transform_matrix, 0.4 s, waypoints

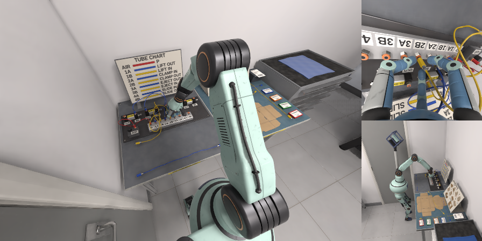R 553 72 75, 10 37 -92, 23 89 38, 28, tips 0 -21 147, 19 11 147, -20 12 147. Base. Head -20 53. Camera 38 185 709, 56 -21 -80, -34 -94 0
matrix: -0.967 0.235 0.096 0.553 0.253 0.893 0.371 0.072 0.001 0.383 -0.924 0.075; gripper: 0.028; thumb: 0.000 -0.021 0.147; index: 0.019 0.011 0.147; middle: -0.020 0.012 0.147
base: 0.000 0.000 0.000
head: -0.350 0.926

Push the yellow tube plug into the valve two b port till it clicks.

matrix: -0.967 0.249 0.046 0.554 0.253 0.949 0.187 0.075 0.002 0.193 -0.981 0.076; gripper: 0.027; index: 0.019 0.010 0.147; middle: -0.019 0.011 0.146
